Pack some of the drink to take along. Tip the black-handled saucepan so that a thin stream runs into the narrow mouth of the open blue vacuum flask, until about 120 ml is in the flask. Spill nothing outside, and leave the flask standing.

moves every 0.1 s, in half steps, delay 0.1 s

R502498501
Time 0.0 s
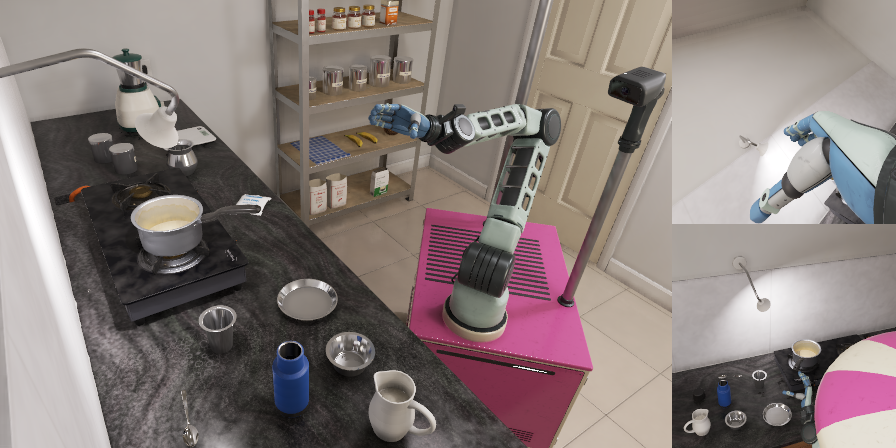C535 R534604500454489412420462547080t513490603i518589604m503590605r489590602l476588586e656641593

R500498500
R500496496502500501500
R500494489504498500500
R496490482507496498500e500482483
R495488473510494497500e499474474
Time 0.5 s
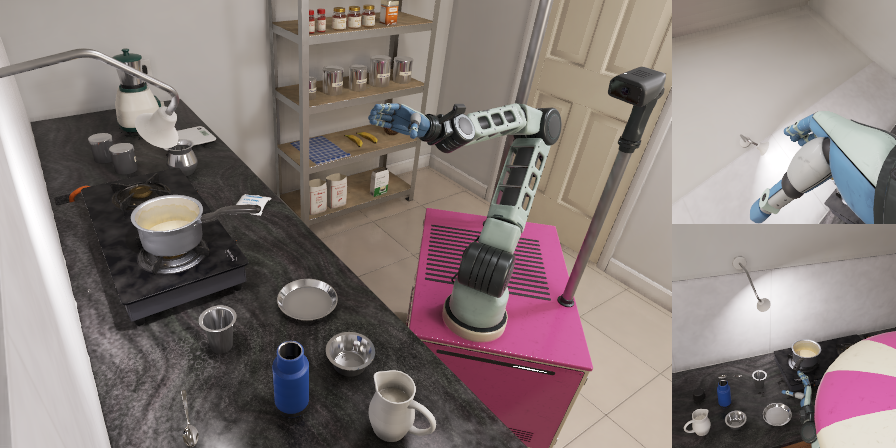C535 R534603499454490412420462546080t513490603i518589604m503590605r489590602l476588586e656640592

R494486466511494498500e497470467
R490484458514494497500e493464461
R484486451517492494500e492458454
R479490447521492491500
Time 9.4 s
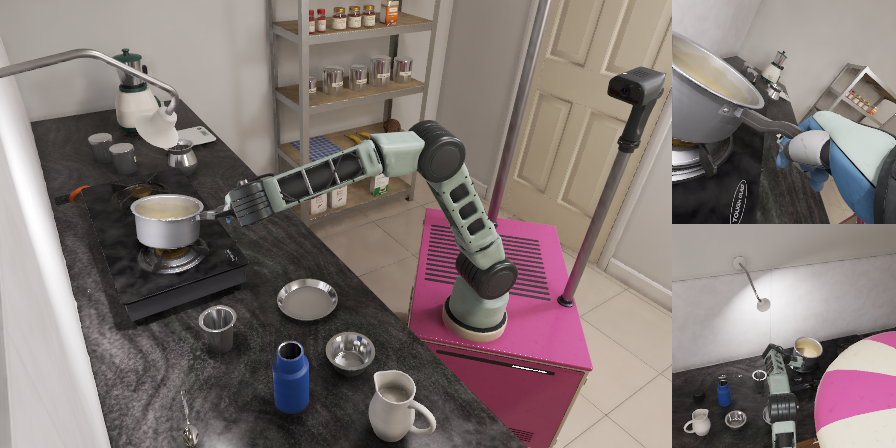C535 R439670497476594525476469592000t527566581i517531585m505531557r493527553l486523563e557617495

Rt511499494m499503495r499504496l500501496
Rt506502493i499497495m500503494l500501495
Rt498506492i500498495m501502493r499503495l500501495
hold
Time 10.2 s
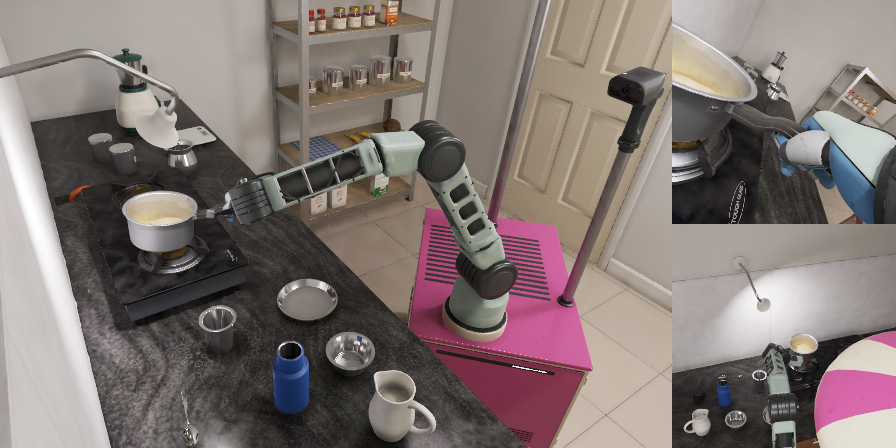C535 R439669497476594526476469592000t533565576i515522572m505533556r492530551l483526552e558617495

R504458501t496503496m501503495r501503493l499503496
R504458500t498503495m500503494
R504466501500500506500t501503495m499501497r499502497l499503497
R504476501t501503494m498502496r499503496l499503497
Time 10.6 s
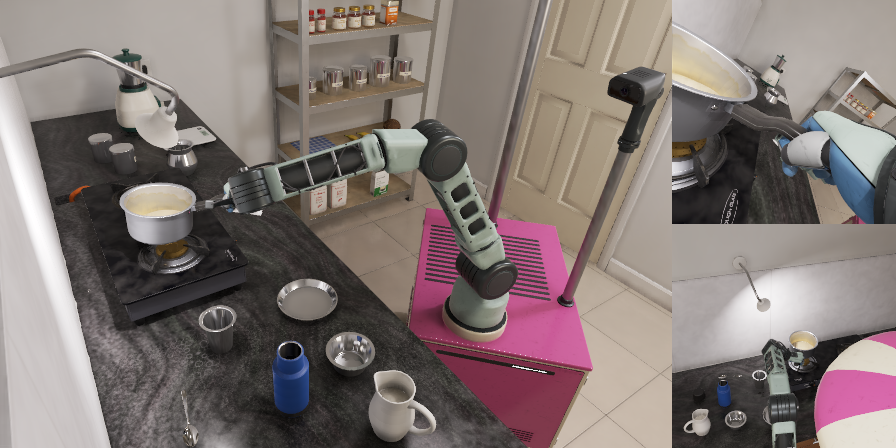C535 R439662497476594526475468591000t530565575i515522570m505533556r492530551l482529549e558617495

R502484501500500504500t501503494m498503495r498503496
Rm498503494r499503495l500503496
R502494501500500504500t500503495m500502493r499503494l501503495
Rm501502493r501503493
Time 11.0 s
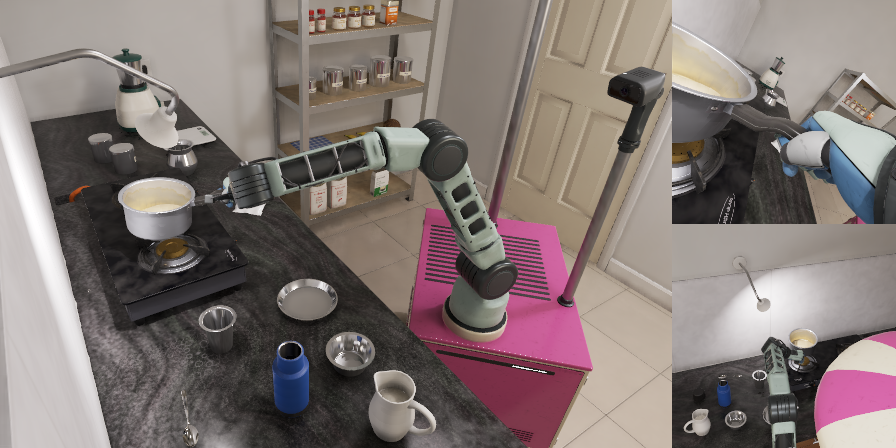C535 R439659497476593526475468591000t532566572i515521569m503533555r491531551l481530548e559617495

hold
hold
Rm501502499r500502498l500502498
R503496503t498503496m501503499r500503497l499503497
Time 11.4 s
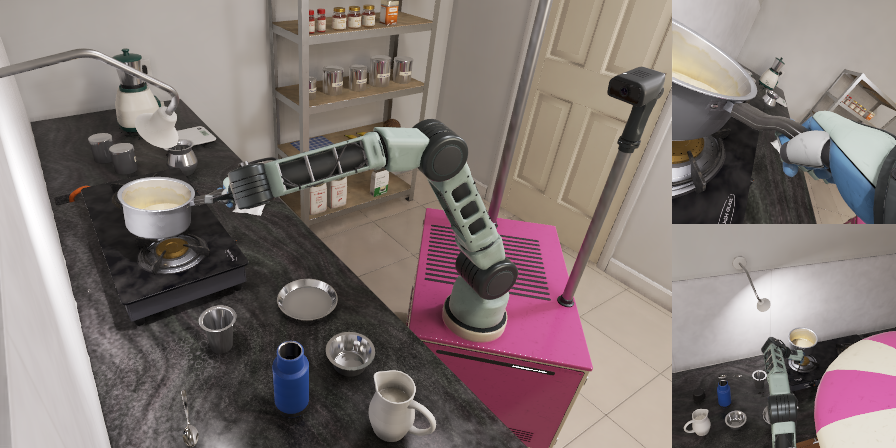C535 R439659497476593527475467591000t532567570i515521569m504533554r492530551l482530547e559617495

Rt498503495m502504499r500504497l498502496
Rm501504497r500504496
Rt499503495m501504496r500503495l499502495
Rt500503496m500503494r500503494l500502494
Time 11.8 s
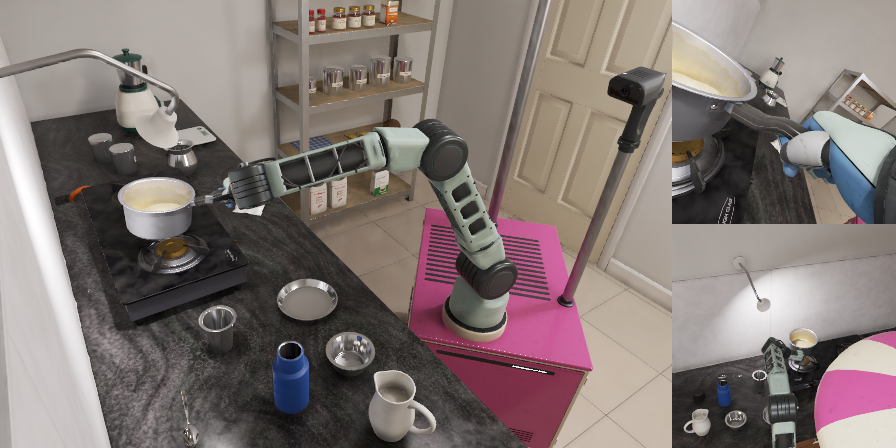C535 R439659497476593527475467591000t531567569i515521569m505534556r492531551l480530548e559616495

hold
R504494500
R505494498m499499498r500501498l502502498
R508492495t500503497m498499497r499502497l502504497
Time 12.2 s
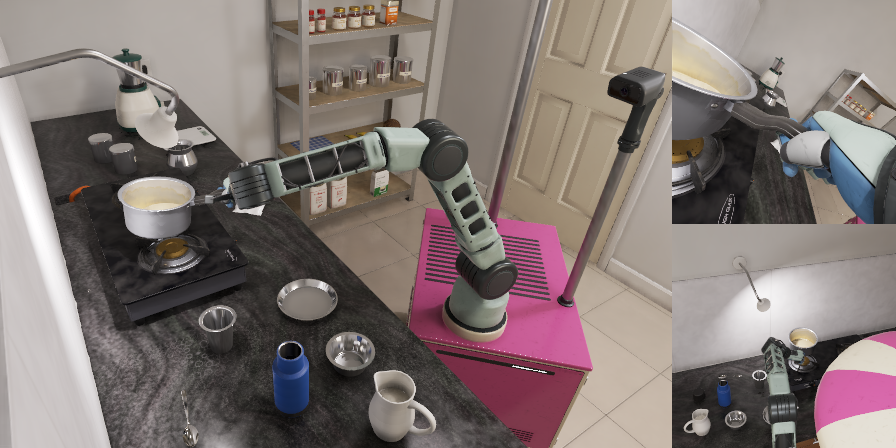C535 R439659497476593527475467591000t532567568i515521569m505534555r492531551l480530547e559616495

R514492490t500503496m498500496r499503496l503505497
R524490481500498504500m499501494r499503495
R531488473500496504500t500503495m500502493l502504496
R541484464499496504500m501503493r500503494l501502494
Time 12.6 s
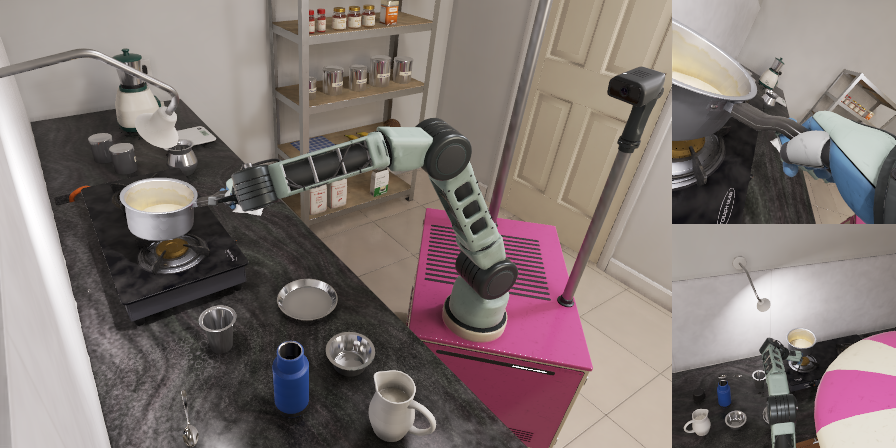C535 R442659494476593527474467591000t533567568i515521569m503533555r491531551l482531548e561615494

R550480459499496502500
R557480451500494500500
R567478442500494500500
R573476436501494498500t500503496m501501500r500502498l498501497e536486501
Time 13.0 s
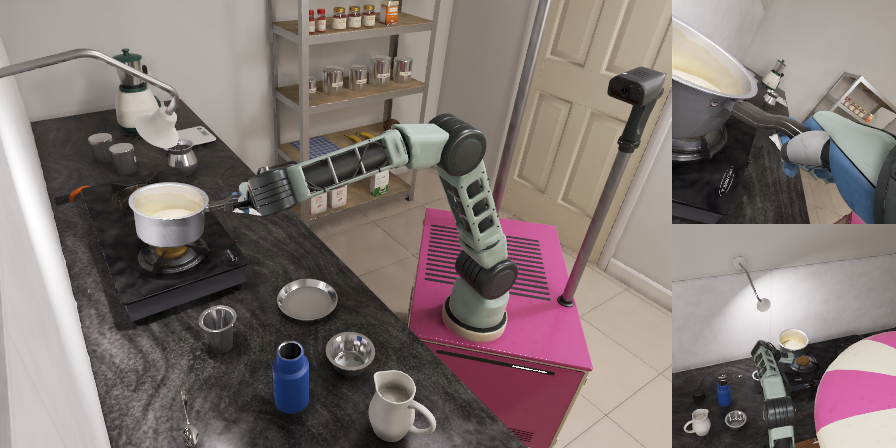C535 R452656485476593526470467590000t533568567i515521569m504533554r492531550l482531547e569612493

R574474434501492496500m501502500r500503498l497502496
R574474434500492496500t501503496m501503500r500504497
R578472429494494493500i500499497l498502496
R578472429489494494500t501503495m501503497r500503495l500502495
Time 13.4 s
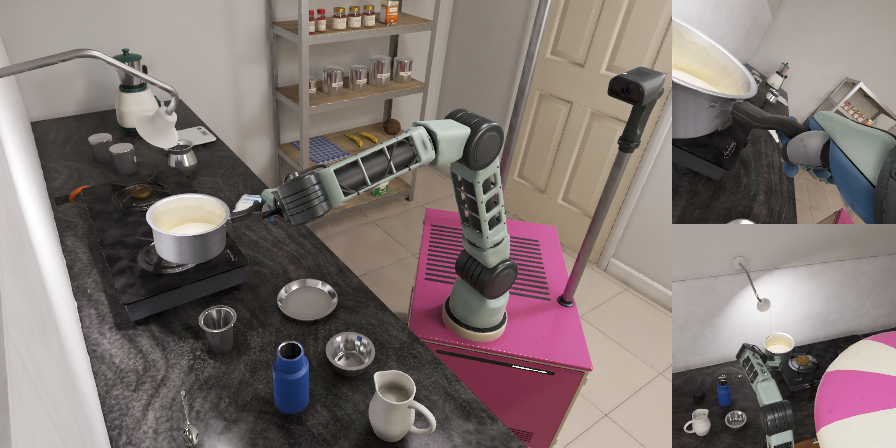C535 R467652470479594526464468588000t534568567i515521569m505534556r492531551l480530547e577609493

R577474431486492492500i500499497m500502495r500503494l501503495
R578476429482492491500
R575476432480492490500
R573476431476492489500m499499498r499501498l502502498
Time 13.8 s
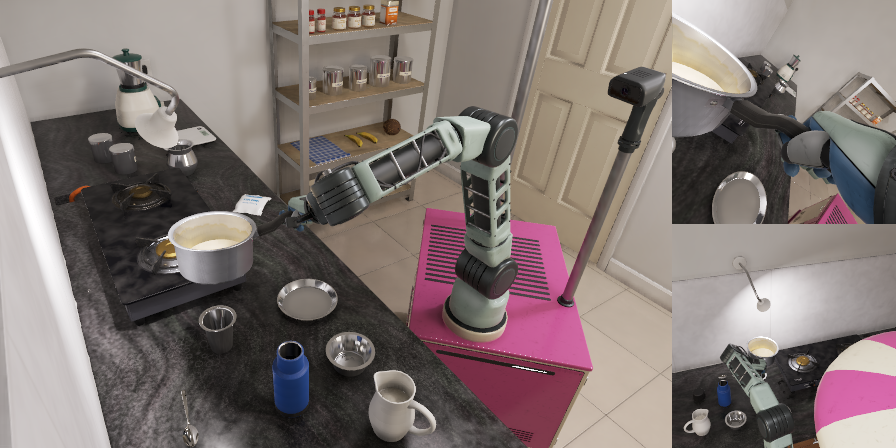C535 R484647453486598515457480588000t535568566i515521567m505535555r492531551l480530547e584607493

R575478432475492488500t501503495m499498498r499501497l503503497
R572478433475494488500m498498497r498502496l503504496
R568480438475494488500r499503495l502504495
R566480439473492488500i500499496m500500497r499503495l501503494
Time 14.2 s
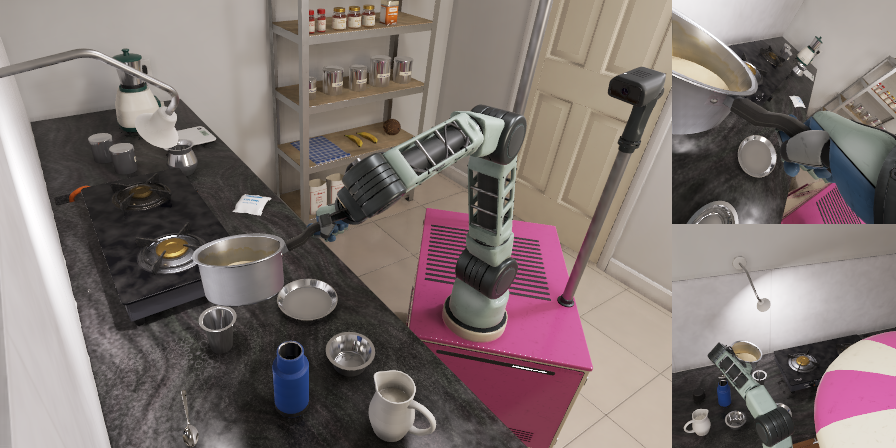C535 R500644437497600498451500587000t536568565i515521567m504533554r491531550l482531548e589606493

R568480440473492486500t500502497m501501497r500503494l500502493
R568482440475492486500
R566484439475492488500
R565490441476494489500
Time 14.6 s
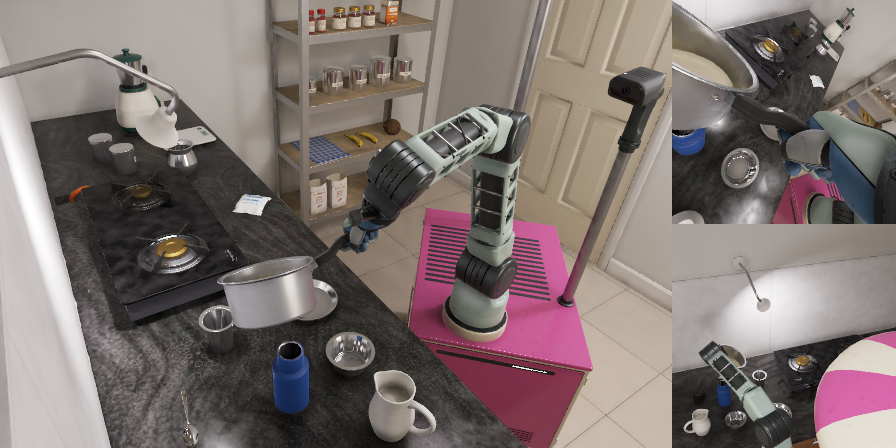C535 R515641422510597480447523582000t536569564i515521565m504533553r491531550l482531547e591605493

R559502445480494490500
R552516453484494492500
R541524464487496495500
R531524473490496498500e500500506
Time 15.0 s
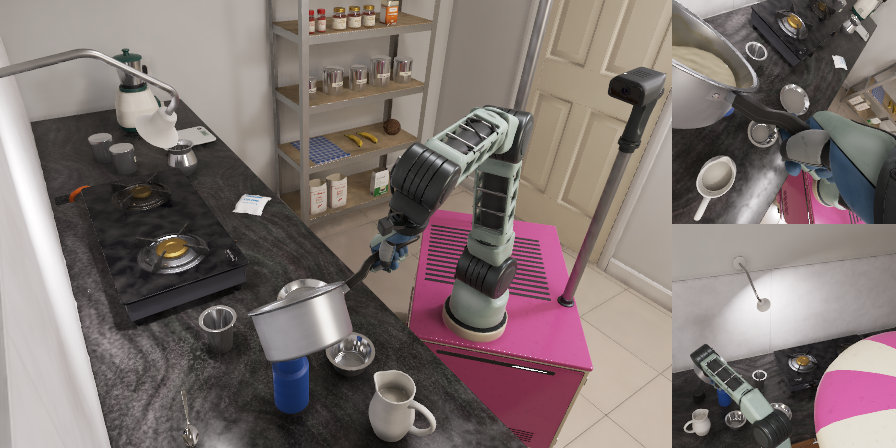C535 R528642409521592467447539575000t536569564i515521565m504533553r491531550l482531547e593605492

R524522481492498499500e498500506
R514516490t499501498m500502501r500501500l499501498e501500503
R511508493495498502500t498501499m501503502l498502498e504500500
R504502500m501504503r501502500l497503498e504498501
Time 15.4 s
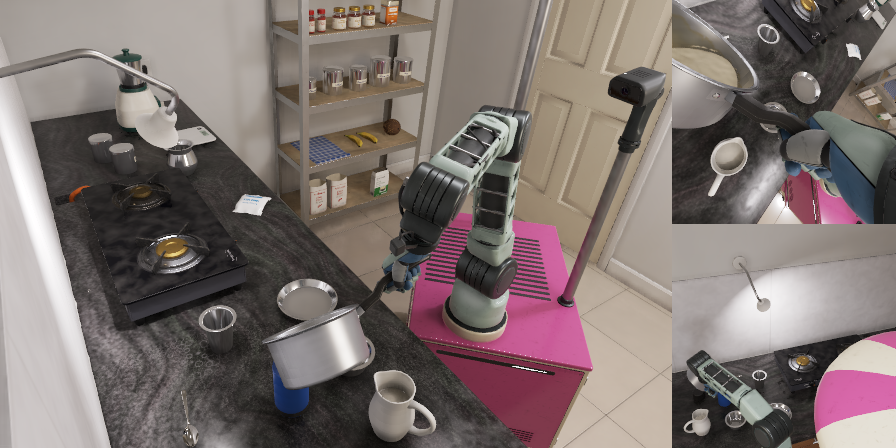C535 R534648404525590463447544573000t536569564i515521565m504533553r491531550l482530547e592605493

R504498501t498501499r501502498e504500501
Rm501502500r501502496l499502496e504500500
Rt500501498m500499497r500502495l501502494
hold
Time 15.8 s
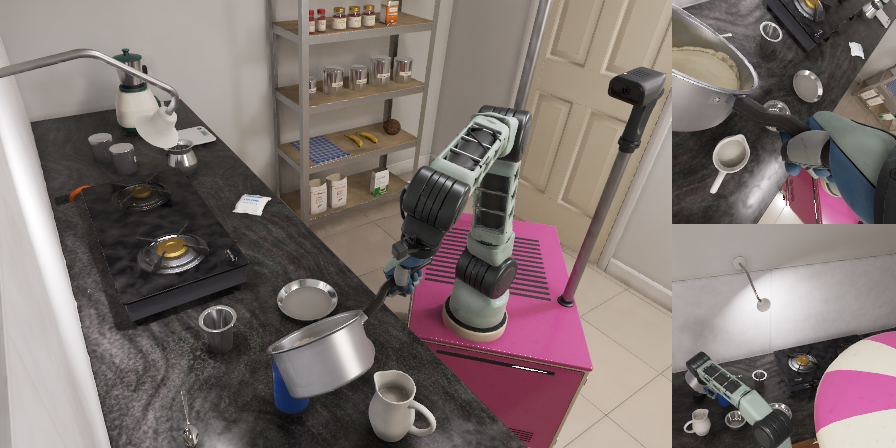C535 R534649403526589463447545572000t534568565i515521565m505536556r492532551l480531548e592605493

hold
Rm498497497r499500498l502501497
Rm498496497r498501497l502502496
Rm497496496r498501496l502503495
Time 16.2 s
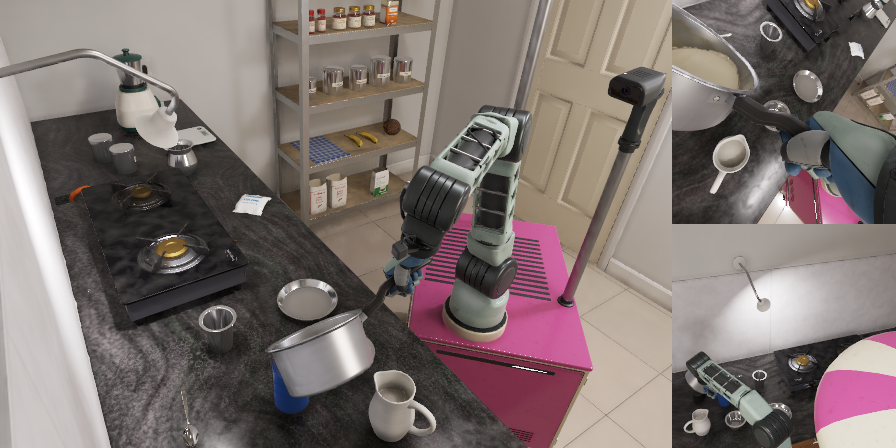C535 R534649403525589463447545572000t535568564i515521565m505534555r492531550l481531547e592605493

Rm499498496r498502495l502503494
Rm500501497
Rt500501498m503504498r500503495l501502493
hold
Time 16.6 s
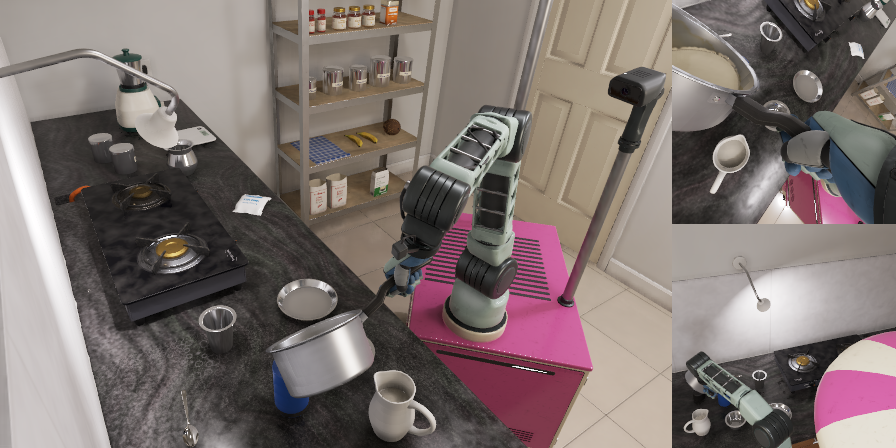C535 R534649403525589463447545572000t535568565i515521565m503531553r490531550l482531547e592605493

hold
hold
hold
hold
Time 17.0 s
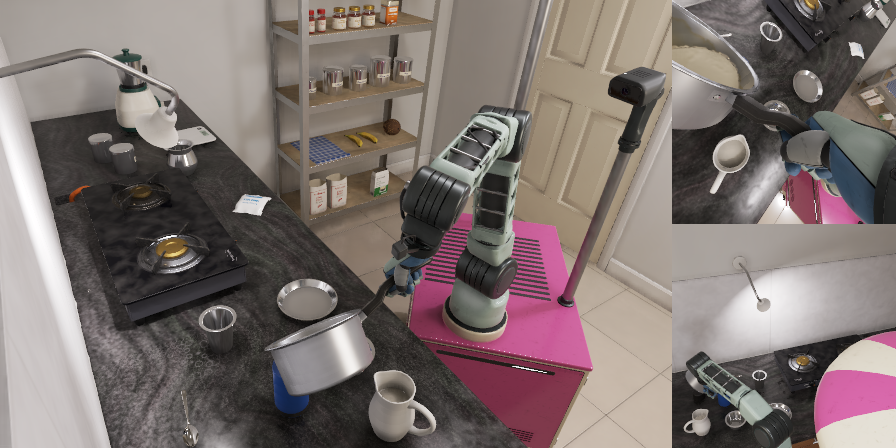C535 R534649403525589463447545572000t535568564i515521565m505533553r491531550l482530547e592605493

hold
hold
hold
hold
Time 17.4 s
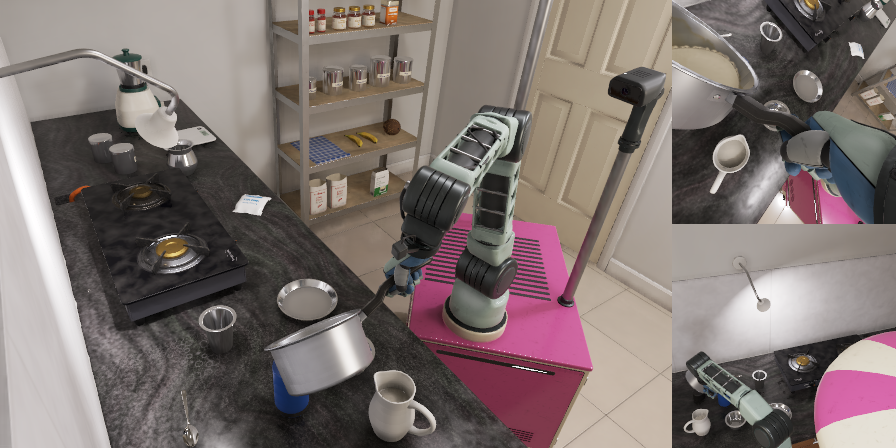C535 R534649403525589463447545572000t535568564i515521565m505533553r491531550l482530547e592605493

hold
hold
hold
hold
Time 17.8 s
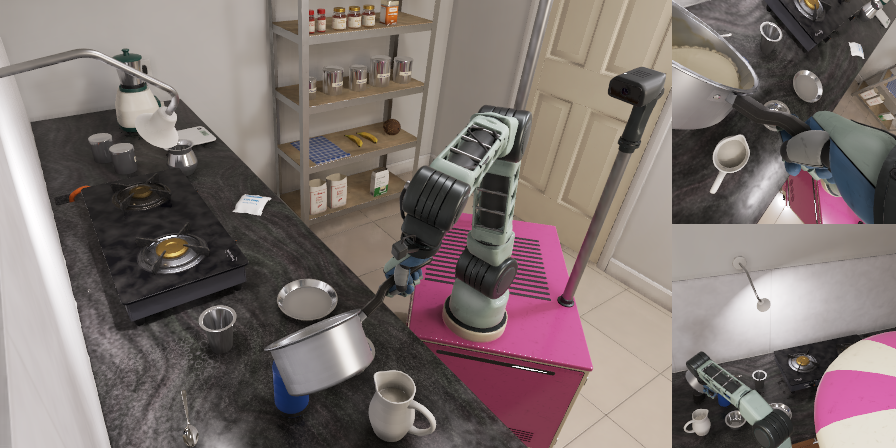C535 R534649403525589463447545572000t535568564i515521565m505533553r491531550l482530547e592605493

hold
hold
hold
hold
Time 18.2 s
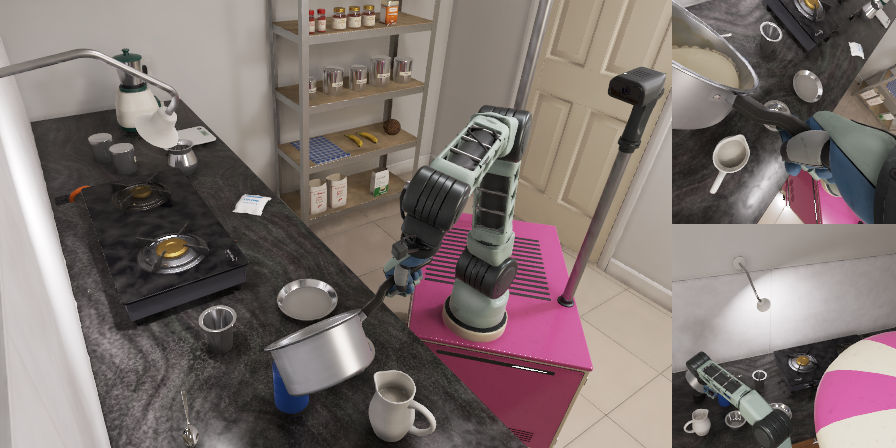C535 R534649403525589463447545572000t535568564i515521565m505533553r491531550l482530547e592605493

hold
hold
hold
hold
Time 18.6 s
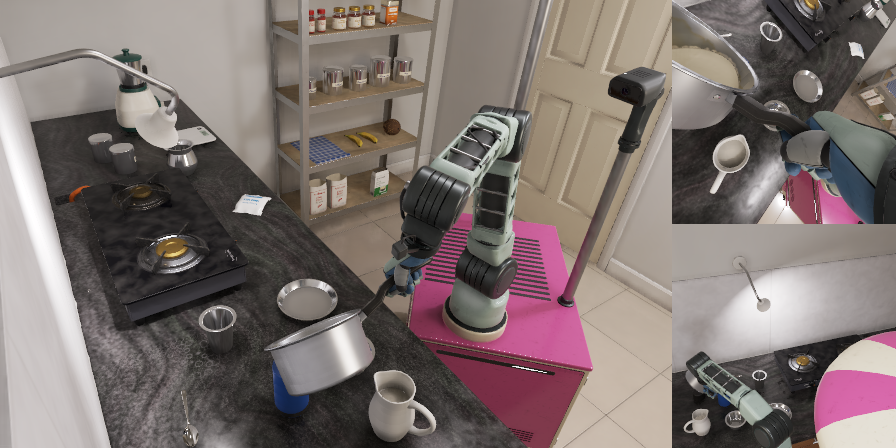C535 R534649403525589463447545572000t535568564i515521565m505533553r491531550l482530547e592605493

hold
hold
hold
hold
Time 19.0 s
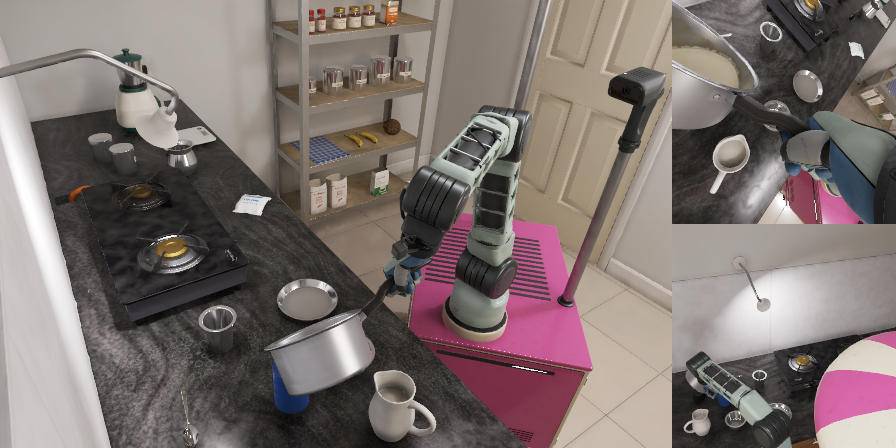C535 R534649403525589463447545572000t535568564i515521565m505533553r491531550l482530547e592605493

hold
hold
hold
hold
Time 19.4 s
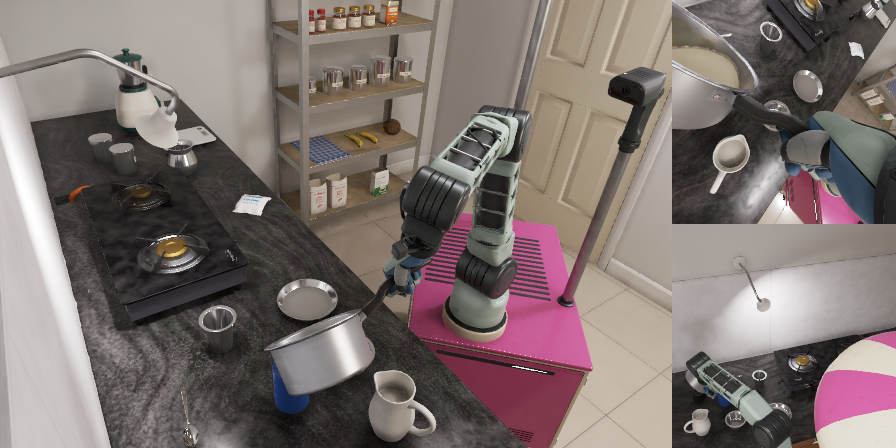C535 R534649403525589463447545572000t535568564i515521565m505533553r491531550l482530547e592605493

hold
hold
hold
hold
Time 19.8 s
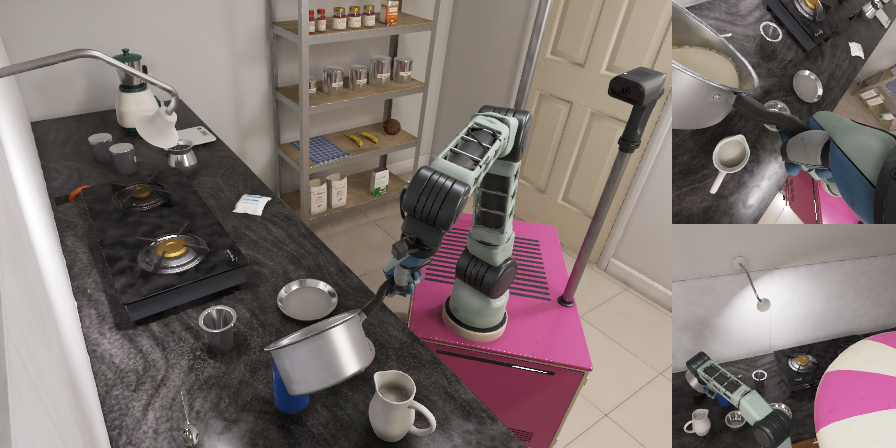C535 R534649403525589463447545572000t535568564i515521565m505533553r491531550l482530547e592605493

hold
hold
hold
hold
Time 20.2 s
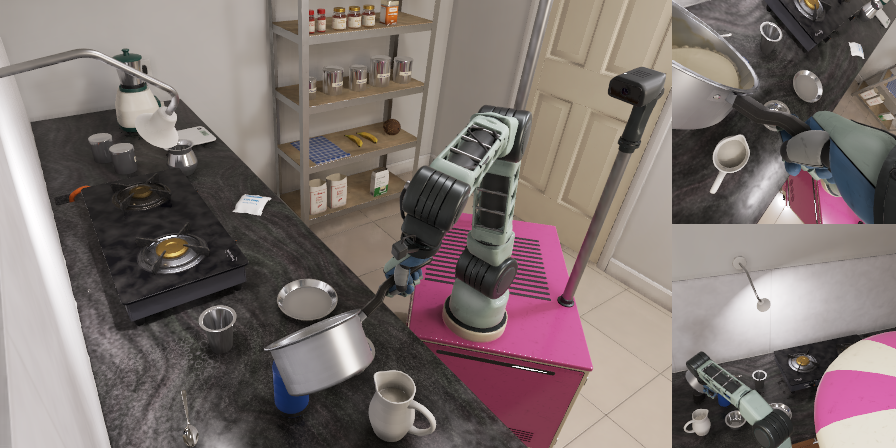C535 R534649403525589463447545572000t535568564i515521565m505533553r491531550l482530547e592605493

hold
hold
hold
hold
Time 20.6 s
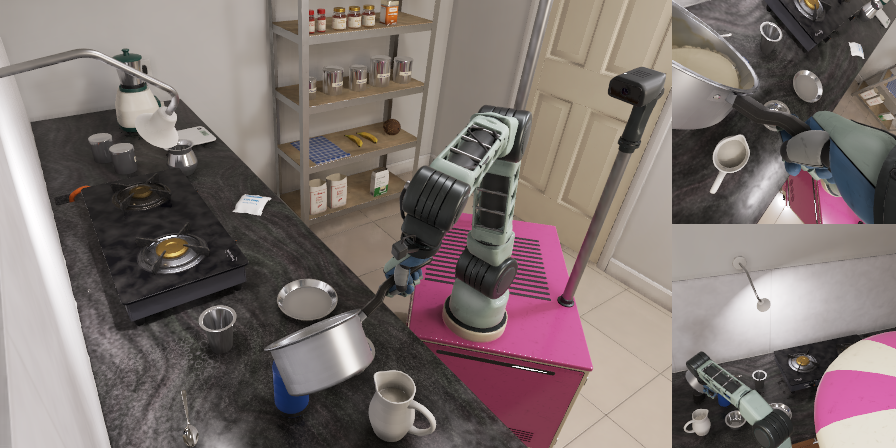C535 R534649403525589463447545572000t535568564i515521565m505533553r491531550l482530547e592605493

hold
hold
hold
hold
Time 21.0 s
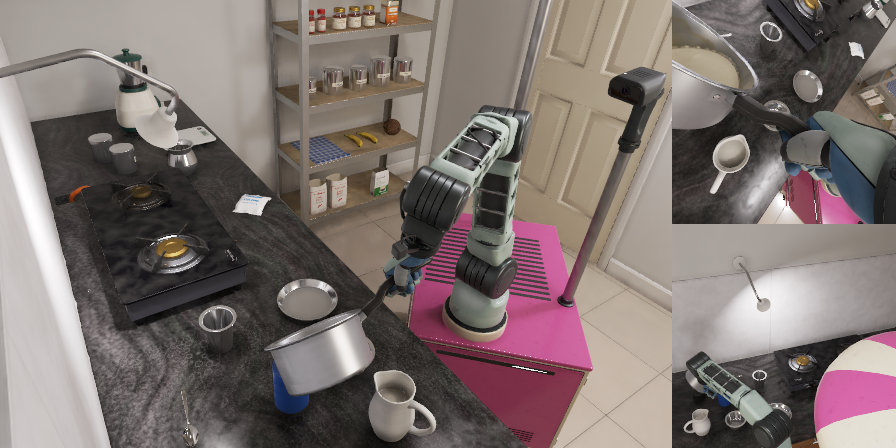C535 R534649403525589463447545572000t535568564i515521565m505533553r491531550l482530547e592605493

hold
hold
hold
hold
